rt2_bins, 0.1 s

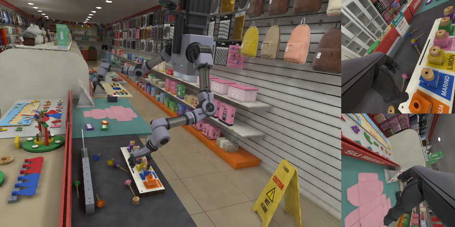R 541 -700 330, -35 -46 -82, 62 -77 16, 96, tips 15 -12 123, 26 105 124, 5 106 125, -16 106 122, -40 102 103. L 438 420 128, 0 0 -100, -81 58 0, 64, tips 15 -7 124, 24 -86 125, 5 -86 125, -11 -40 66, -27 -38 59. Base. Camera 735 1445 745, -38 -88 -28, -92 37 8

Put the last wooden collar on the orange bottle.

0 128 128 128 128 128 128 0 128 128 128 128 128 128 128 128 128 128 128 128 128 128 128 128 128 128 128 128 128 85 128 128 128 128 128 128 128 128 128 128 128 128 128 128 128 129 144 128
